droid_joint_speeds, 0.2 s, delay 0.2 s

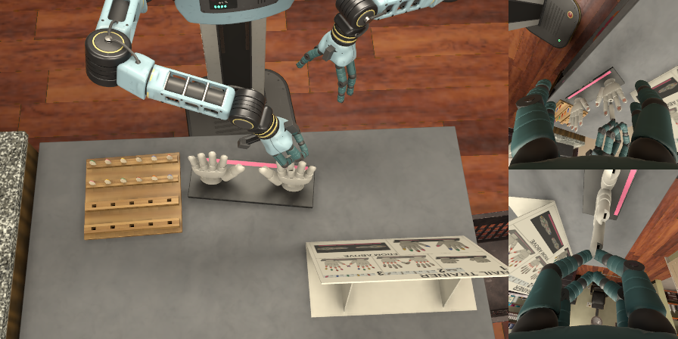R joints 108 20 -105 90 -70 49 69, 512 76 235, 17 50 -85, -98 9 -15, 0, tips 18 -8 129, 19 7 130, -19 4 130, -19 -5 130. L joints 86 70 -61 139 104 -93 -74, 343 175 275, 15 -21 -96, 81 58 0, 112, tips 18 66 131, 19 -66 131, -19 -66 131, -19 66 131. Torso joints 718. Base. Camera 994 -103 1445, -35 6 -93, 16 99 0

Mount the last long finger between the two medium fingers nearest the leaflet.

[-0.02, -0.08, -0.04, -0.05, -0.02, 0.00, 0.07, 1.00, 0.000, 0.000, 0.000, 0.000, 0.000, 0.000, 0.000, 0.000, 0.000, 0.000, 0.000, 0.000, 0.00, 0.00, 0.00, 0.00, 0.00, 0.00, 0.00, 0.00, 0.000, 0.000, 0.000, 0.000, 0.000, 0.000, 0.000, 0.000, 0.000, 0.000, 0.000, 0.000, 0.000, 0.000, 0.000, 0.00]
